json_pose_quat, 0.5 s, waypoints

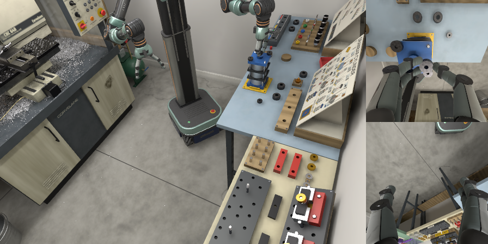R 438 -362 1097, 12 2 -99, 0 100 2, 126, tips 0 -75 146, 12 74 147, -12 74 147. L 626 189 1087, 0 0 -100, 55 -83 0, 19, tips 0 19 145, 12 -17 146, -12 -18 147. Base. Camera 1538 -546 1866, -65 18 -74, 41 90 -15
{"right": {"position": [0.438, -0.362, 1.097], "rotation": [0.058, -0.001, 0.998, 0.012], "gripper": 0.126, "thumb": [0.000, -0.075, 0.146], "index": [0.012, 0.074, 0.147], "middle": [-0.012, 0.074, 0.147]}, "left": {"position": [0.626, 0.189, 1.087], "rotation": [0.001, -0.957, -0.289, 0.001], "gripper": 0.019, "thumb": [0.000, 0.019, 0.145], "index": [0.012, -0.017, 0.146], "middle": [-0.012, -0.018, 0.147]}, "base": [0.000, 0.000, 0.000]}

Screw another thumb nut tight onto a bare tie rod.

{"right": {"rotation": [0.058, -0.001, 0.998, 0.011]}, "left": {"position": [0.632, 0.178, 1.070], "rotation": [0.000, -0.946, -0.323, 0.001], "gripper": 0.004, "thumb": [0.000, 0.009, 0.142], "index": [0.012, -0.010, 0.144], "middle": [-0.012, -0.008, 0.144]}}
